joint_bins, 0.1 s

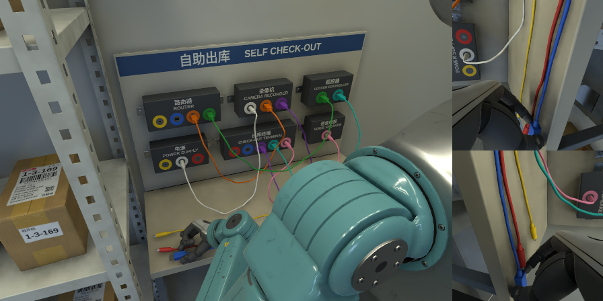R joints 3 24 -40 121 -41 -100 25, 359 -280 13, -6 -69 -72, 100 -9 0, 13, tips 15 27 124, 15 66 125, 7 44 74. L joints 6 35 -33 118 -27 -83 21, 419 339 13, 7 69 -72, -99 10 0, 11, tips 15 -28 124, 15 -66 125, 7 -43 74. Torso joints 284. Base. Camera -62 400 625, 78 -30 -54, -38 -93 -2

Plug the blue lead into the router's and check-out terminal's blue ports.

128 128 128 128 128 128 128 31 129 129 128 128 127 128 128 128 128 128 128 128 128 128 128 128 31 128 128 128 128 128 128 128 128 128 128 128 128 128
